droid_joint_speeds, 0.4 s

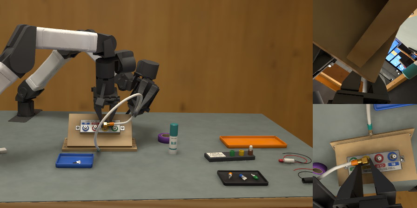R joints 37 45 49 79 80 -64, 437 -24 902, -2 21 -98, -98 -21 -3, 22. L joints 18 45 84 -27 19 15, 525 -22 939, 1 -100 -7, 90 4 -44, 6. Camera 636 -1193 1255, -4 97 -23, 100 5 5

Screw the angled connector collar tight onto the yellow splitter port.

[0.11, -1.07, 1.90, -1.59, 0.20, -0.96, 0.71, 0.00, 0.00, 0.00, 0.00, 0.00, 0.00, 0.93]
